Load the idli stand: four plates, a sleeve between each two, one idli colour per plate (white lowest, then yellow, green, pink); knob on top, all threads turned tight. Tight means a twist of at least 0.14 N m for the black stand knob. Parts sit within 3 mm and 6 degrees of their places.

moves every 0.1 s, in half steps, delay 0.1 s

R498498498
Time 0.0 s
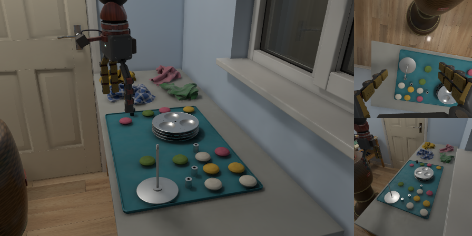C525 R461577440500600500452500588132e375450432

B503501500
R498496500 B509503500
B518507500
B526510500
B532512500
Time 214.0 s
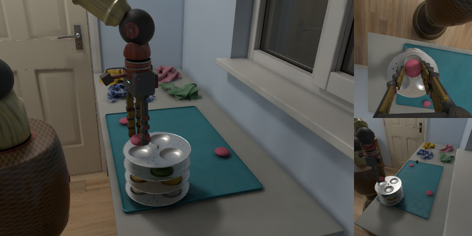C525 R475598436500600500452500588044e383481453

hold
hold
hold
hold
hold
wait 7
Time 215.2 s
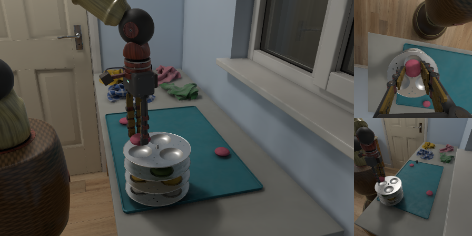C525 R475597436500600500452500588044e383481453

hold
hold
hold
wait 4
R498516502
R496532503
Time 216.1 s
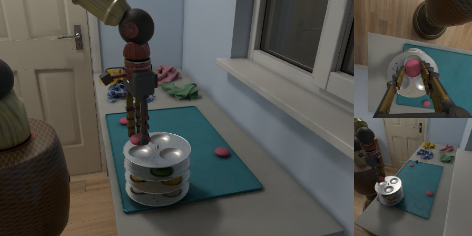C525 R475597436500600500452500588044e383481453

R496536503
R498526500
R498518500
R498510498500500500518
R498504498
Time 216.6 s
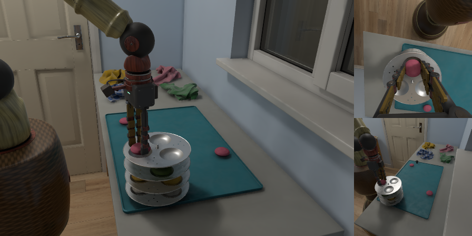C525 R475605436500600500452500588044e386483453

hold
hold
hold
hold
hold
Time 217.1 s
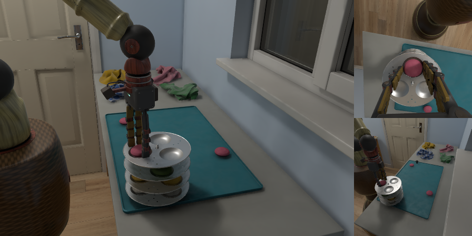C525 R475606436500600500452500588062e387484453

hold
hold
hold
R498486500
R497474505500498500500
R492458522500494498500
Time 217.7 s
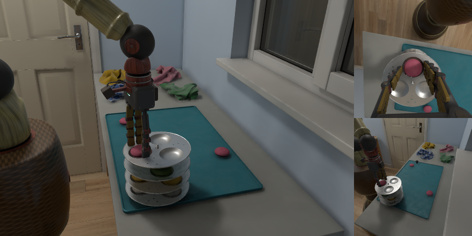C525 R475606436500600500452500588062e387483453

R486454543500492498504
R478470571500486500500
R475492594500482502500
R474506602500480502500
R472512603502478500500e483506509
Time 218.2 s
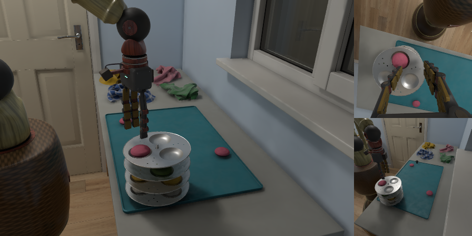C525 R471598450500600500443501582063e379481456

R472514603502478500500e487508508
R470514603502478500500e496506509
R472514603502480502500
R474518600502480502500
R474520600504478501500
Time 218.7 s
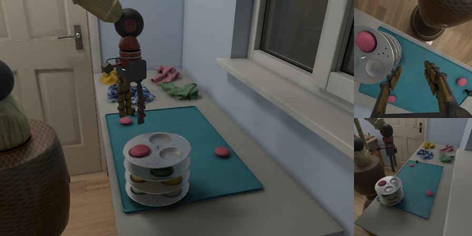C525 R464602478500600499429501570066e376481458

R472522601504478499500
R473522598502480500500
R473524598502480500500
R473528598502480502500
R473530598504480501500
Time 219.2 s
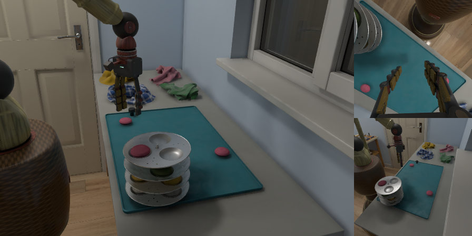C525 R457608505501600498417501555066e380482463

R475532598504480501500
R473532596502480502500
R475532596502480500500
R475534596504480499500
R475536594504480501500
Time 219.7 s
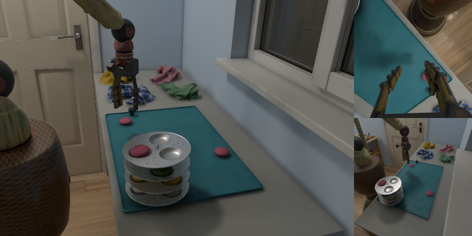C525 R451617531500600498408501539066e388486475

R474536592502480502500
R478542579502482500500
R483546560504486499500
R492540532
R498528511
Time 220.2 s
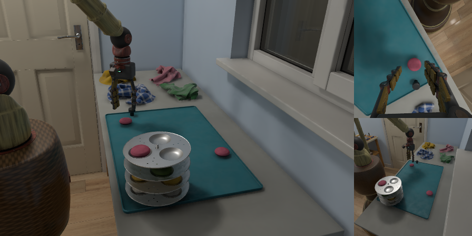C525 R445628553500600499403501524066e394493490

R500514498
hold
hold
hold
hold
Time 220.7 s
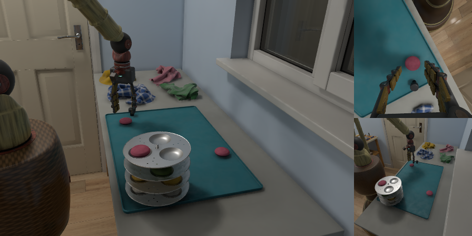C525 R444632555500600500403500523066e396495492

hold
hold
R501496496500498500500
hold
R500496498500500500500
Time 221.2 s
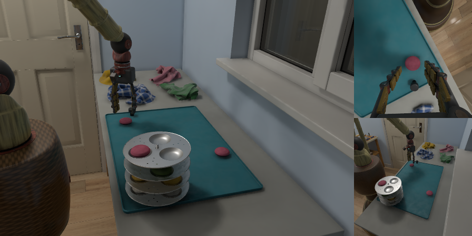C525 R445632555500600500403500522066e396495492

hold
hold
hold
hold
hold
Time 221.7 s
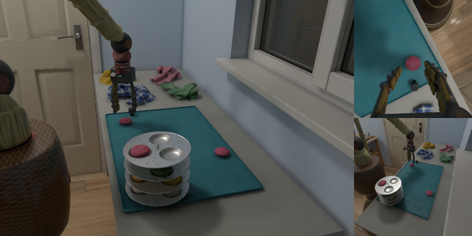C525 R445632555500600500403500522066e396495492

R499514496
R499532494
R499544494
R499540496
R499528496
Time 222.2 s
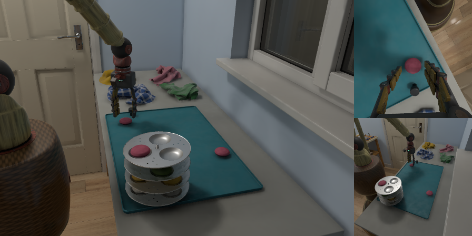C525 R445638554500600500403500522066e398497494

R500516498500500500480
R500506498
R499504496
hold
hold
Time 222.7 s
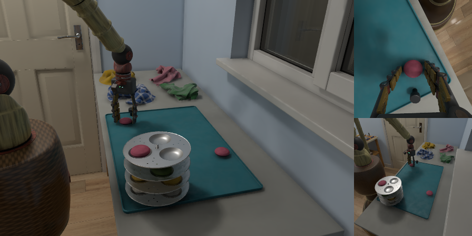C525 R445643554500600500403500522066e399500496

hold
hold
hold
hold
hold
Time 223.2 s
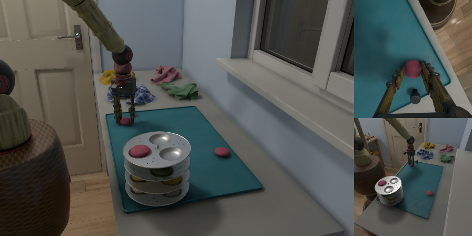C525 R445644554500600500403500522046e399500496

hold
R498486498
R499470496
R504448489
R510432476
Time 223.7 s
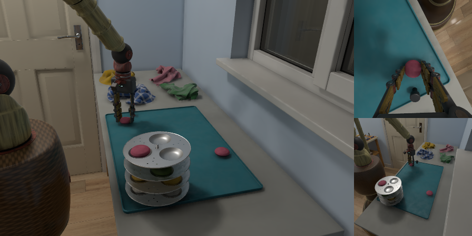C525 R445641554500600500403500522046e399499495

R520430452
R529440426
R536452410
R540460405
R540464405
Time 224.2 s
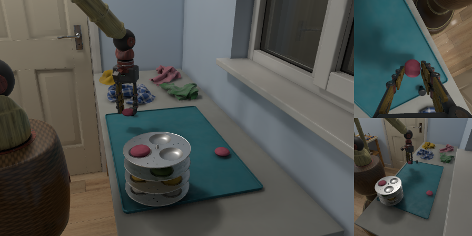C525 R451626540500600500403500522046e394490483

R539464403
R539464403
R541464403
R541464403
R541464401
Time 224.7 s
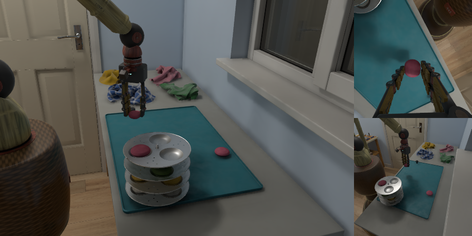C525 R461617515500600501403500522046e391484471

R541464401
R541466403
R539466403
R541464403
R539464401
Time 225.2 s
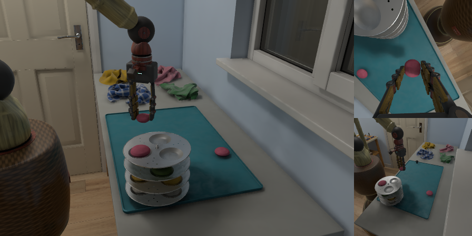C525 R472608491500600501403500522046e389481463

R541464401
R539466403
R542466405
R537472412
R531478423
